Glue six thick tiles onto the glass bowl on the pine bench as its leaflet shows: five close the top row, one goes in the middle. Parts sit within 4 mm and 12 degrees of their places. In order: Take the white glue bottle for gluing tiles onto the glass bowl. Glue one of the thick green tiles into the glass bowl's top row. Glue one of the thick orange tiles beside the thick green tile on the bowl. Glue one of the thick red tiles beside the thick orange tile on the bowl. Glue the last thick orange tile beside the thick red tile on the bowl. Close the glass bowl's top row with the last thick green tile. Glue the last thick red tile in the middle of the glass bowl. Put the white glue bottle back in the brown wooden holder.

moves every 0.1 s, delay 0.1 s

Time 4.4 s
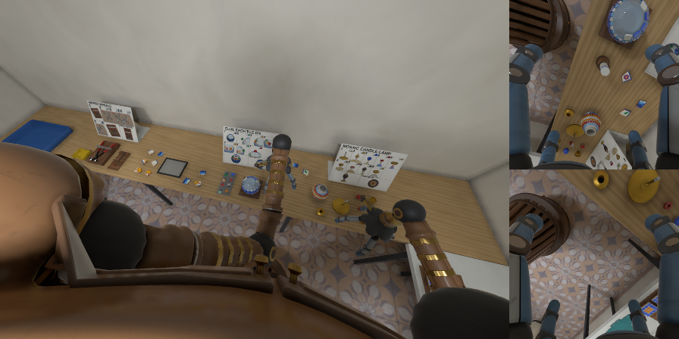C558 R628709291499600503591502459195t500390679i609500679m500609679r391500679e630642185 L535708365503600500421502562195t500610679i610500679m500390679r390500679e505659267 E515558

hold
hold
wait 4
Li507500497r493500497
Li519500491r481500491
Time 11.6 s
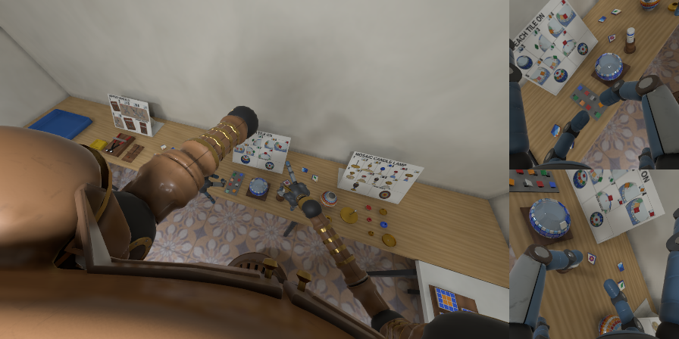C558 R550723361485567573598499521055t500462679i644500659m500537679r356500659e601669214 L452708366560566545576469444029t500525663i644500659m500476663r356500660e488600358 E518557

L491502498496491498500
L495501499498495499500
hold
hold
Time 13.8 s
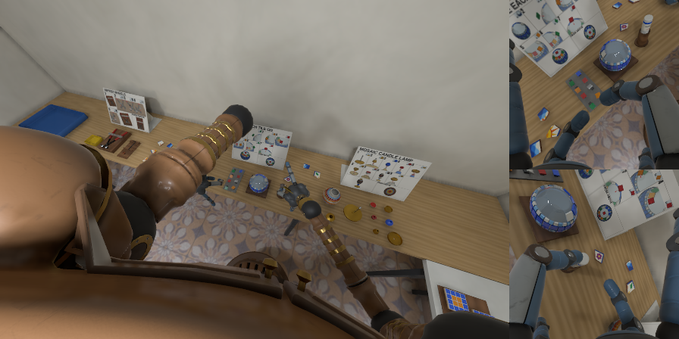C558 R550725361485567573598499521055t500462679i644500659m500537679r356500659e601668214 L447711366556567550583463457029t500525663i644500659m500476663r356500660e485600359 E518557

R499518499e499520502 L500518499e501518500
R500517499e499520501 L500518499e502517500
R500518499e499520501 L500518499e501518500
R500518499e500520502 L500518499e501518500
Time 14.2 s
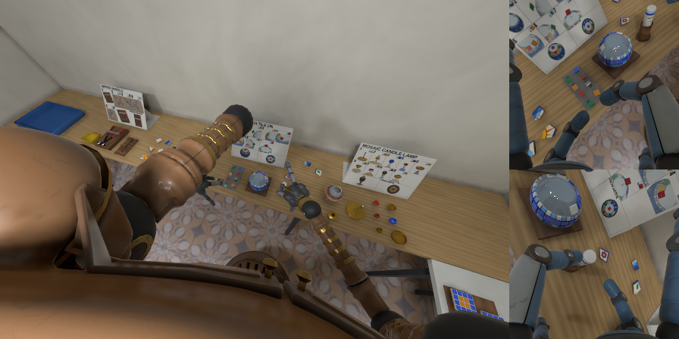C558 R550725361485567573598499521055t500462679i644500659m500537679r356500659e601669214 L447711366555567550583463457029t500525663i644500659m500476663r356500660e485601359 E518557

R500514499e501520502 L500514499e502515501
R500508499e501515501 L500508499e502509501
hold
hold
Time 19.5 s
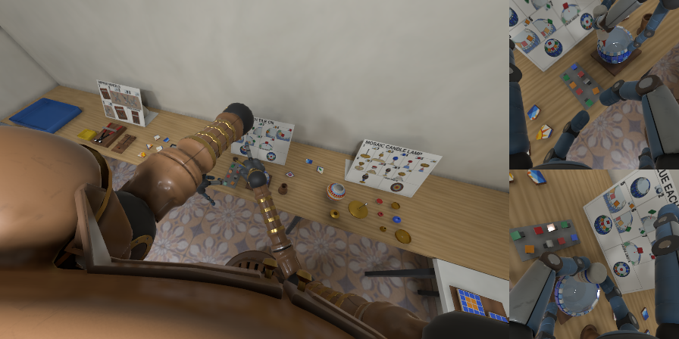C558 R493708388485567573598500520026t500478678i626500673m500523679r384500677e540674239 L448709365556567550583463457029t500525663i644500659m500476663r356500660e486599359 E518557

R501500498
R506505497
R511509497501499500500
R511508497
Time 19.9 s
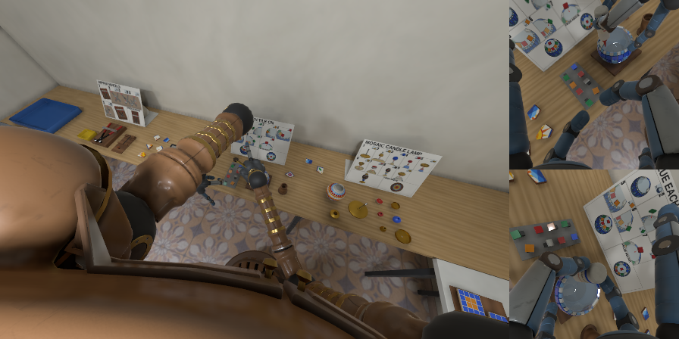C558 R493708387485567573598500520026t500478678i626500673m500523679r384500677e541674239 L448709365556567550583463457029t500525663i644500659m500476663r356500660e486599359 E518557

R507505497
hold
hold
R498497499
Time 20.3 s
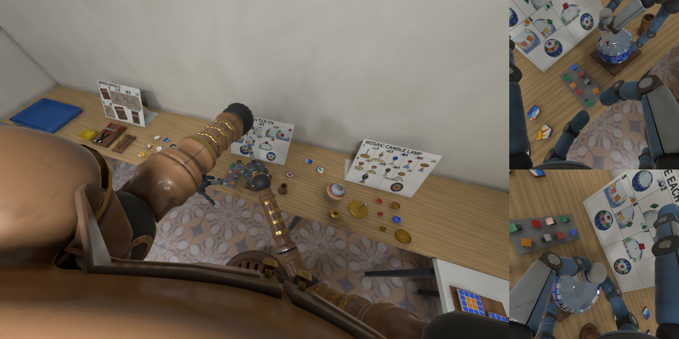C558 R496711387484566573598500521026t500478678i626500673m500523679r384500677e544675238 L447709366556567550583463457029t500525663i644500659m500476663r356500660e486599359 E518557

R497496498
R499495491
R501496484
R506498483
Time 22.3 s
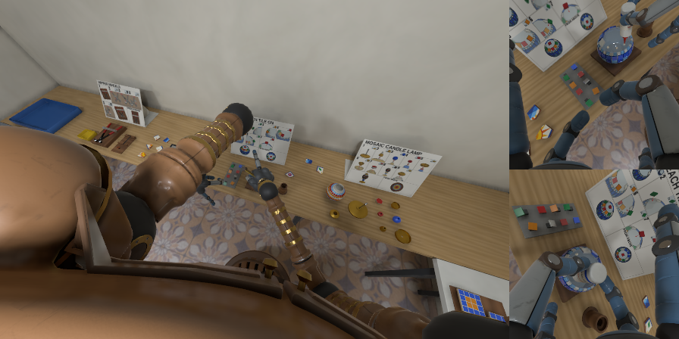C558 R504712376484566573598500521026t500478678i626500673m500523679r384500677e560677231 L447709366556567550583463457029t500525663i644500659m500476663r356500660e486599359 E518557

R502495494
R513490488
R526486482
R538486479
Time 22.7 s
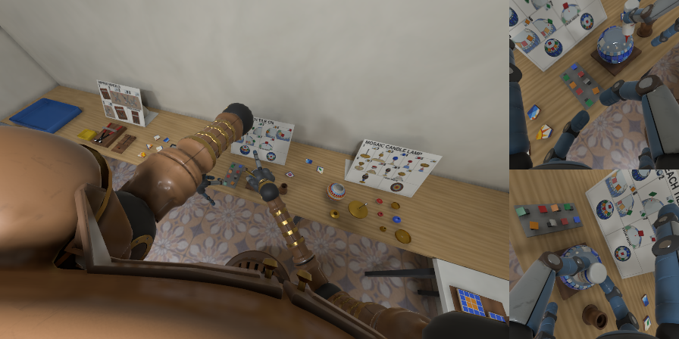C558 R506709374485566573598500521026t500478678i626500673m500523679r384500677e564677230 L448709365556567550583463457029t500525663i644500659m500476663r356500660e486599359 E518557

R546488479 L501500499499500501500
R550491479 L502507504496500504500
R551492480 L503514509492499508500
R552492481e543489480 L503519512489499512500
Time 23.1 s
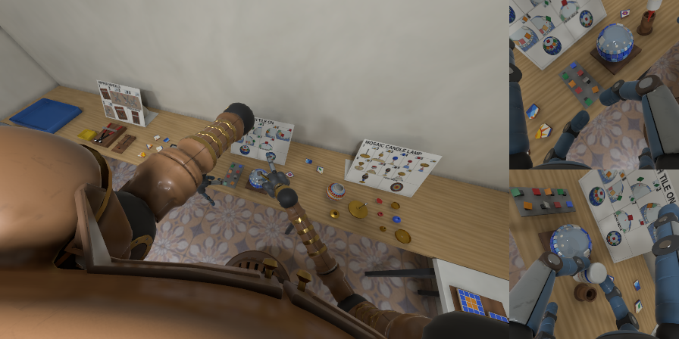C558 R522705366485566573598500521026t500478678i626500673m500523679r384500677e583675222 L447710366555568548583463458029t500525663i644500659m500476663r356500660e487599359 E518557

R552493481e544486480 L503521513488499514500e537493484
R552494481e541484478 L503521513488499514500e542503476
R551494481e538482477 L503521513488499514500e542509471
R551494481e537480477 L503523512488499514500e537512471
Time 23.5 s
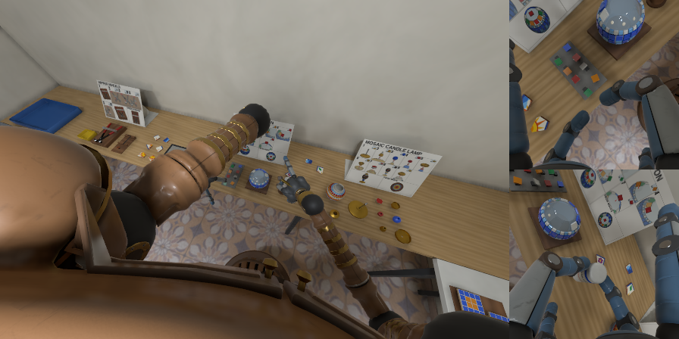C558 R544702358484566573598500521026t500478678i626500673m500523679r384500677e602669212 L448719371542583537589471464029t500525663i644500659m500476663r356500660e501597353 E518557

R550494481e536478477 L503523513489499514500e528507477
R550495482e535476477 L502523513489499514500e519504484
R550496482e534474478 L502524513488499514500e517509482
R550496483e533472478 L501525512488499514500e515518479
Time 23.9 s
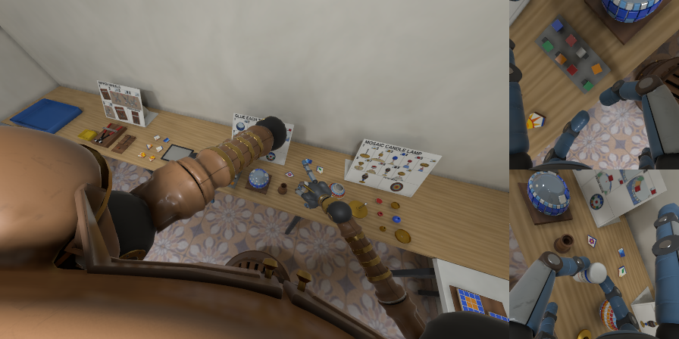C558 R569700350484566573598500521026t500478678i626500673m500523679r384500677e618659201 L448731378522596519594484469029t500525663i644500659m500476663r356500660e512600344 E518557

R548496483e532470480 L502524511489499514500
R543496485e528472483 L501522508492499511500
R534497487e522476488 L500519506495500508500
R518498493e512486495 L498512502497500504500
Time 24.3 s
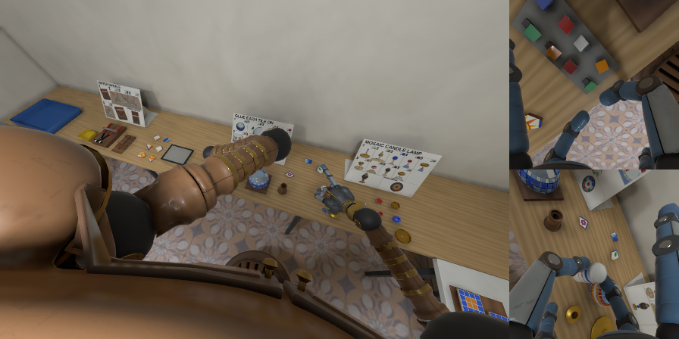C558 R590698343484566573598500521026t500478678i626500673m500523679r384500677e631646191 L449742382504600502596497472029t500525663i644500659m500476663r356500660e515606338 E518557

Re504496501 L499504501
hold
hold
hold
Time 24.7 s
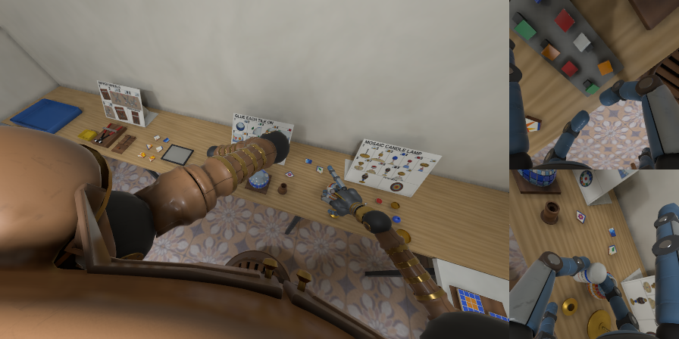C558 R595698341484566573598500521026t500478678i626500673m500523679r384500677e634643189 L449745383500600499596500473029t500525663i644500659m500476663r356500660e514609338 E518557

hold
hold
R498500499
hold
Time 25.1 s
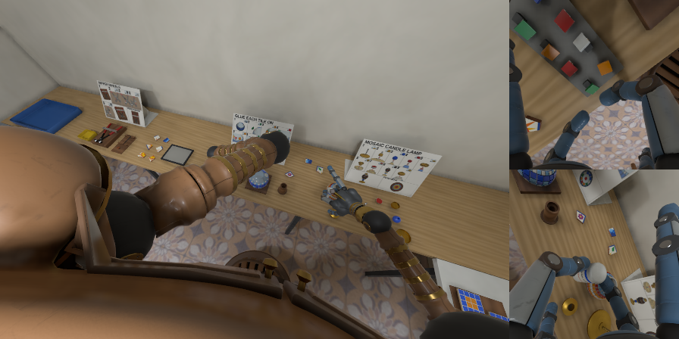C558 R595698341484566573598500521026t500478678i626500673m500523679r384500677e634643189 L449745383500600500596500472029t500525663i644500659m500476663r356500660e514608338 E518557

R498499499
hold
hold
Le502508493
L498500499e505519484
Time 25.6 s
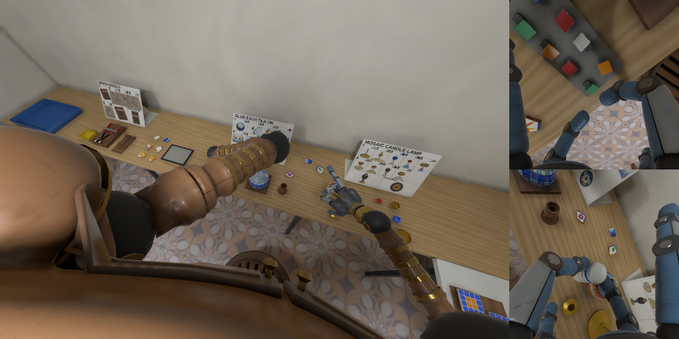C558 R595698341484566573598500521026t500478678i626500673m500523679r384500677e634643189 L449745383500600500596500472029t500525663i644500659m500476663r356500660e514608338 E518557

Le506525478
Le505527476
Le503527475
L499500499e500528475
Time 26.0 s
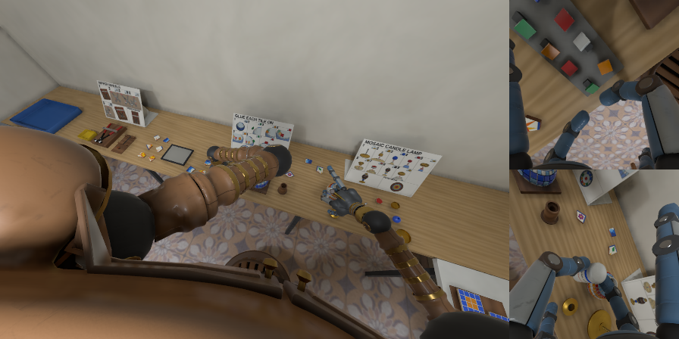C558 R595698341484566573598500521026t500478678i626500673m500523679r384500677e634643189 L449745383500600499596500472029t500525663i644500659m500476663r356500660e517618329 E518557

Le499533470
Le496531473
Le493528476
Le491527476
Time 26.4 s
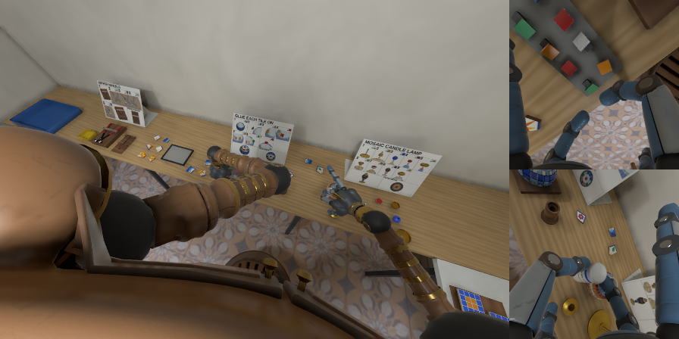C558 R595698341484566573598500521026t500478678i626500673m500523679r384500677e634643189 L449745383500600499596500473029t500525663i644500659m500476663r356500660e516630318 E518557

Le490526477
Le488526478
Le486526479
Le484525479
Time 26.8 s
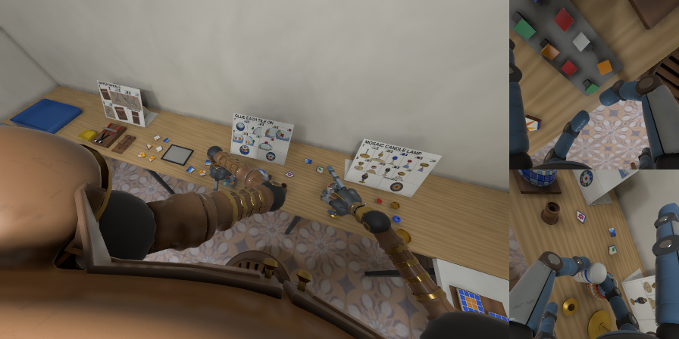C558 R595698341484566573598500521026t500478678i626500673m500523679r384500677e634643190 L449745383500600499596500473029t500525663i644500659m500476663r356500660e512642308 E518557

Le482524480
Le480522481
Rt500510495 Le478522482
Rm501486494 Le477521483
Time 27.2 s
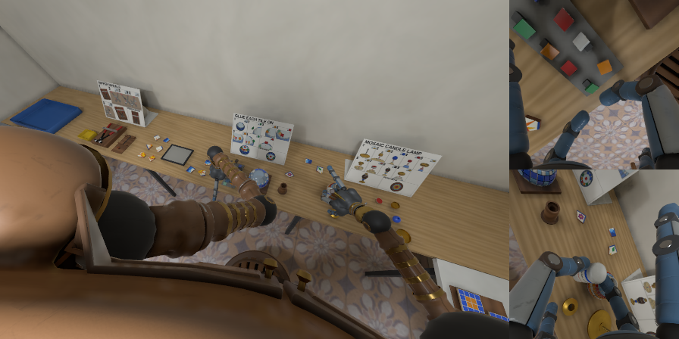C558 R595698341484566573598500521026t500478678i626500673m500523679r384500677e634643190 L449745383500600499596500472029t500525663i644500659m500476663r356500660e505652299 E518557

Le476520484
L498500500e475518485
Le474517486
Le473516487
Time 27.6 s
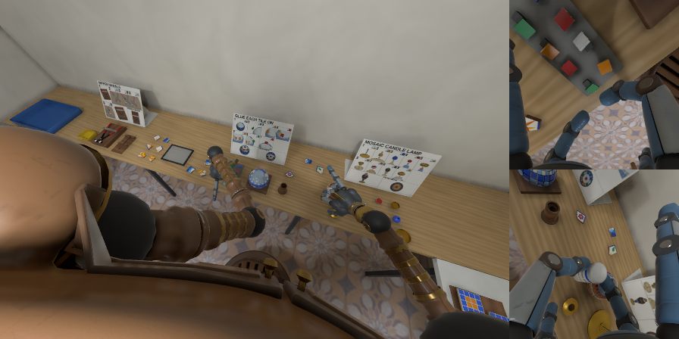C558 R595698341484566573598500521026t500478678i626500673m501523679r384500677e634643190 L449745383500600499596500473029t500525663i644500659m500476663r356500660e494661291 E518557

Le472515488
Le472513490
Le472512491
Rm500485492 Le473511492
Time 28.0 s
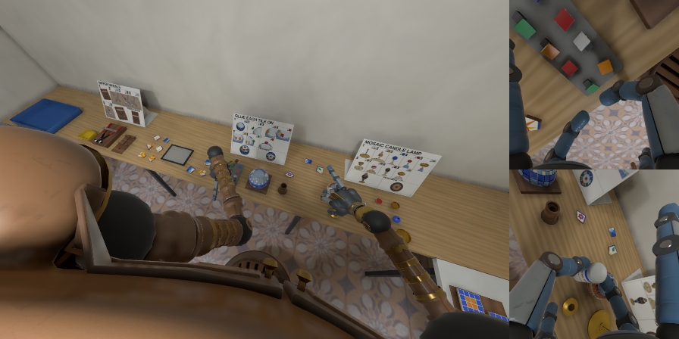C558 R595698341484566573598500521026t500478678i626500673m501523679r384500677e634643190 L449745383499600499596500472029t500525663i644500659m500476663r356500660e482668285 E518557

Le473509493
Le474507495
Le477506496
Le479505497
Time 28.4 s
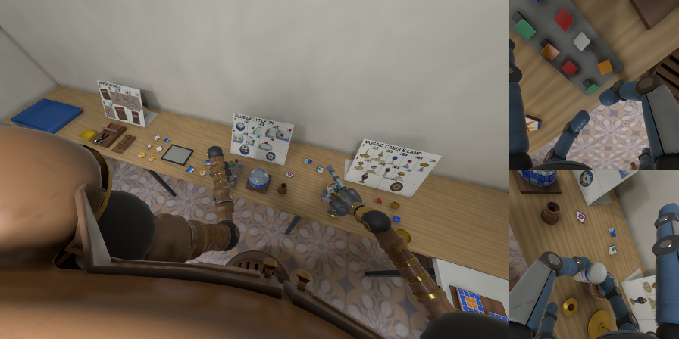C558 R595698341484566573598500521026t500478678i626500673m501523679r384500677e634643190 L449745383500600499596500472029t500525663i644500659m500476663r356500660e470672282 E518557

Le481504498
Le483503498
Le486502499
Le488501500
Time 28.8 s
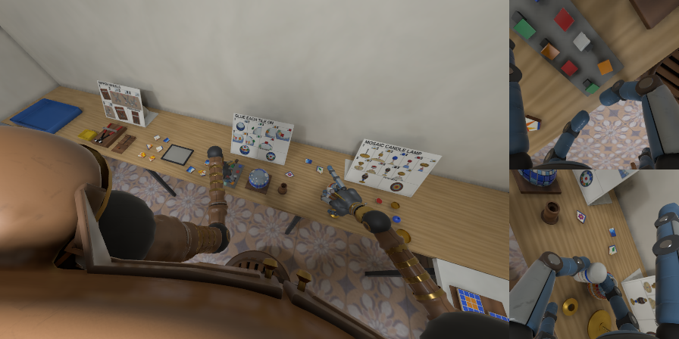C558 R595698341484566573598500521026t500478678i626500673m501523679r384500677e634643190 L449745383500600499596500472029t500525663i644500659m500476663r356500660e461674280 E518557

Le489501500
hold
Le492501500
hold
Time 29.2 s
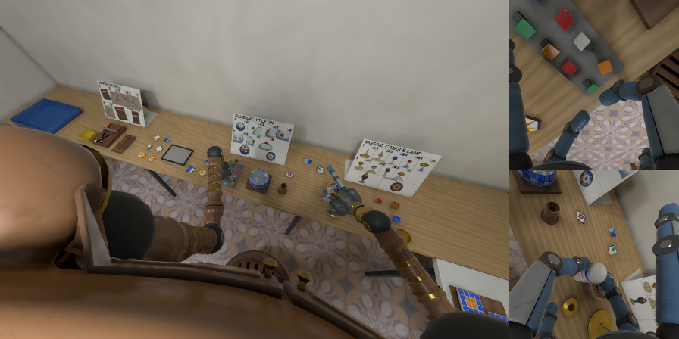C558 R595698341484566573598500521026t500478678i626500673m501523679r384500677e634643190 L449745383500600499596500473029t500525663i644500659m500476663r356500660e457675280 E518557

L498500499500500500500e494500500
hold
L499500499
hold
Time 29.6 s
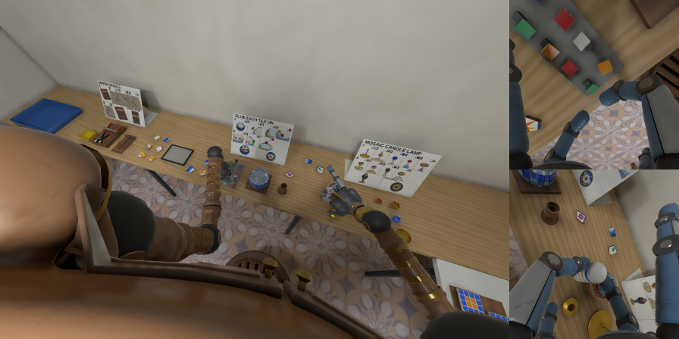C558 R595698341484566573598500521026t500478678i626500673m501523679r384500677e634643190 L449745383500600500596500472029t500525663i644500659m500476663r356500660e454675279 E518557

Rm499486492
L499499499
L499503499
L499513499
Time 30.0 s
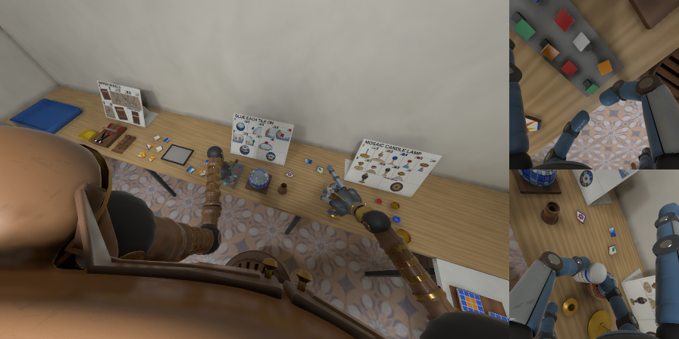C558 R595698341484566573598500521026t500478678i627500673m500523679r384500677e634643190 L449745383500600500596500472029t500525663i644500659m500476663r356500660e454675279 E518557

L499520499501499500500
L499519500
L499516500
L499514499
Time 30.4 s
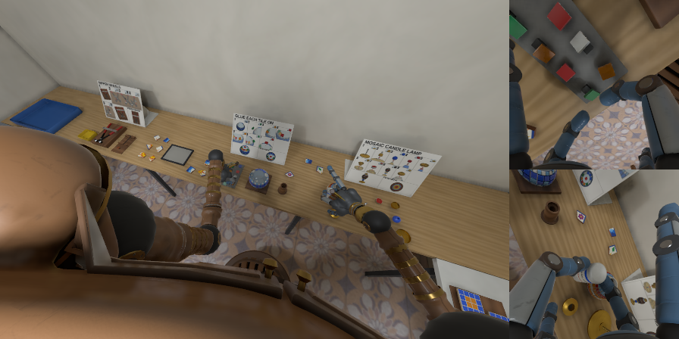C558 R595698341484566573598500521026t500478678i627500673m500523679r384500677e634643190 L449753383500600500596500473029t500525663i644500659m500476663r356500660e454675279 E518557

L499511499
L499508499
L499504500
hold
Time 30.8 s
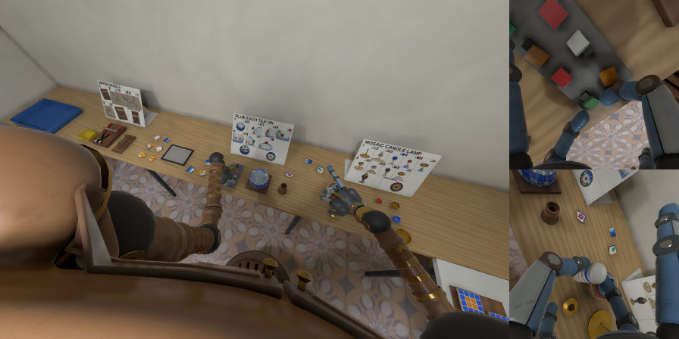C558 R595698341484566573598500521026t500478678i627500673m500523679r384500677e634643190 L449758383500600500596500473029t500525663i644500659m500476663r356500660e454675280 E518557

L500500499
Lt500498500i502500498m500502500r498500498
Lt500492500m500508500
Lt500491500m500509500
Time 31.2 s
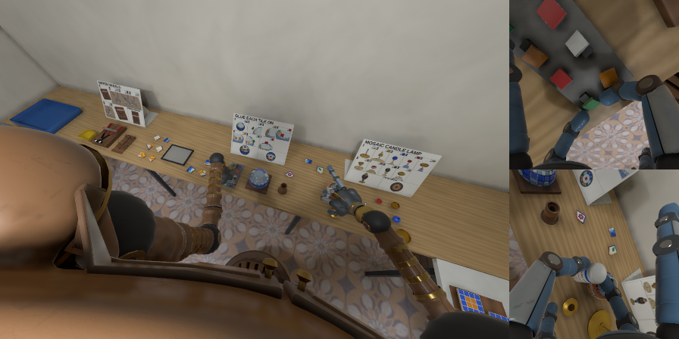C558 R595698341484566573598500521026t500478678i627500673m500523679r384500677e634643190 L449758383500600500596500473029t500525663i644500659m500476663r356500660e454675279 E518557

Lt500498499i501500499m500504498r498500498
Lt500499500i503500497m500502500r497500497
Lt500498499i502500498m500503498r497500497
Lt500495498i499500501m500505497r501500500
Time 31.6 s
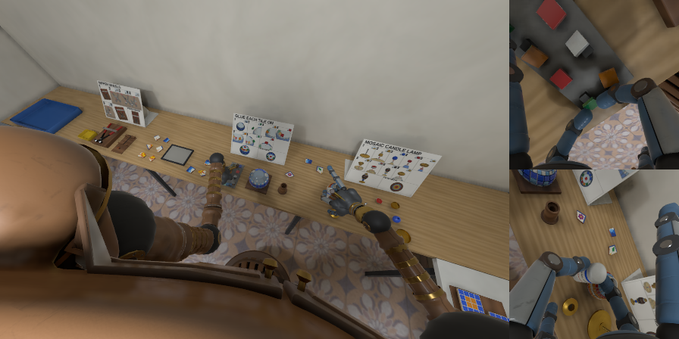C558 R595698341484566573598500521026t500478678i627500673m500523679r384500677e634643190 L449758383500600500596500473016t500518663i643500661m500483662r358500661e454675279 E518557

Lt500496498i496500503m500505497r504500503
Lt500498499i496500503m500503498
L499497500
L499494500i496500503
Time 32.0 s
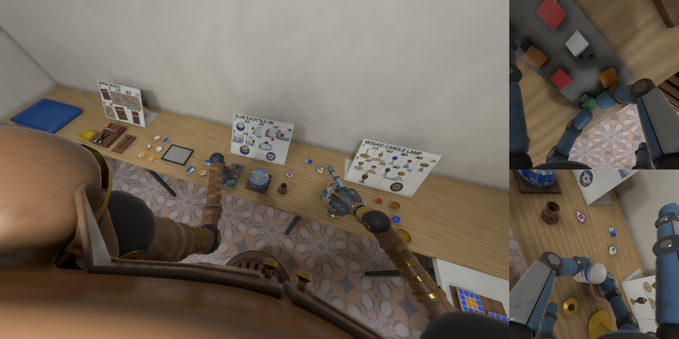C558 R595698341484566573598500521026t500478678i627500673m500523679r384500677e634643190 L449758383500600500596500473015t500517663i639500664m500483663r365500667e454675280 E518557

L499488499i496500503
L499482499500499499500
L505477500499499496500
L512475501497498493500
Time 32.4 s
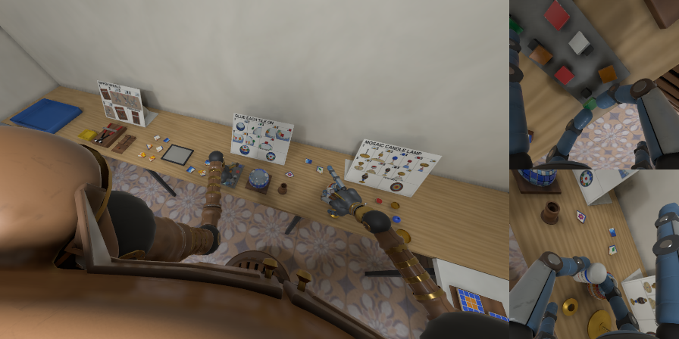C558 R595698341484566573598500521026t500478678i627500673m500523679r384500677e634643190 L449753383500600501596500474015t500517663i635500667m500483663r367500668e453675279 E518557

L519476502495497489500
Rm501486493 L524479503494496486500t500497498i498500501m500504498r496500497
L527482503494496485500i497500502m500505497r497500498
L529484503494496484500i496500503r498500499
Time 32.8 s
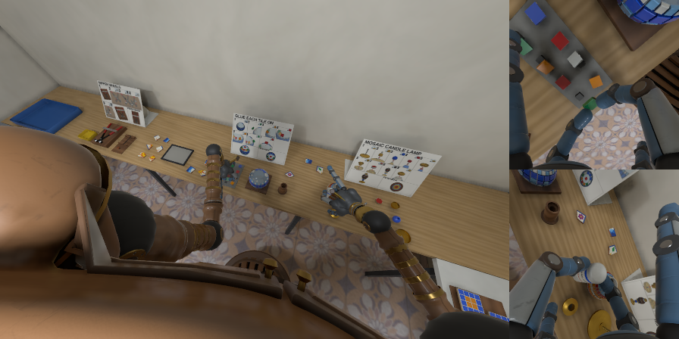C558 R595698341484566573598500521026t500478678i627500673m500523679r384500677e634643190 L456744384513599496596487477015t500517663i634500667m500483663r367500668e456674284 E518557

L529486503494495484500t500496497i494500504m500506496r501500500
L530487503494495484500i495500503r502500501
L530489503494496484500i497500501r503500502e515493518
L530491503494496484500i498500501m500505497r506500504
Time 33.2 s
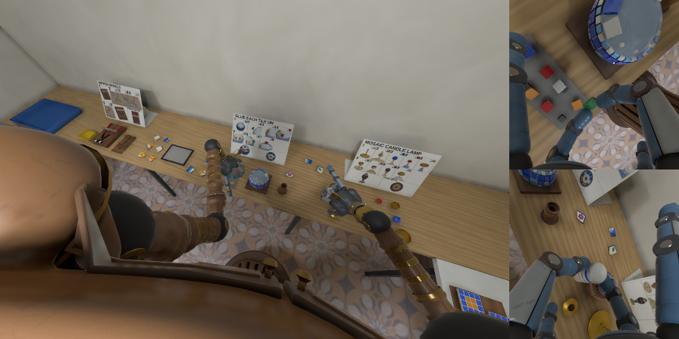C558 R595698341484566573598500521026t500478678i627500673m500523679r384500677e634643190 L472736385538592489591460487015t500517663i628500671m500483663r367500668e461672290 E518557

L531493503494496485500t500497498i497500501r505500503
L529496502495496486500i499500500m500504497r502500501
L524500501496497489500i502500499
L518503500498498493500i505500497
